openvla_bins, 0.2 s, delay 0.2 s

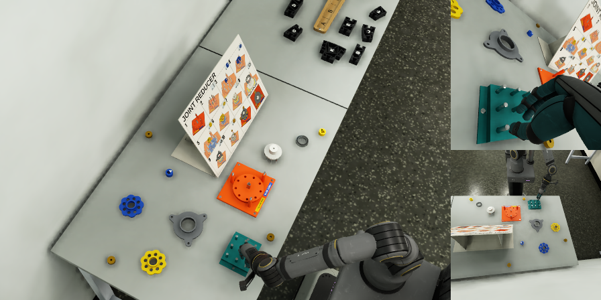R 64 342 1566, -4 50 86, -39 -80 45, 14, tips 13 26 105, 18 53 106, 3 52 105. Base. Camera 1598, 4 -50 -86

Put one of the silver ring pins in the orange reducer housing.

129 134 137 128 128 129 45 128 128 128 128 128 128 128 128 128 128 128 128
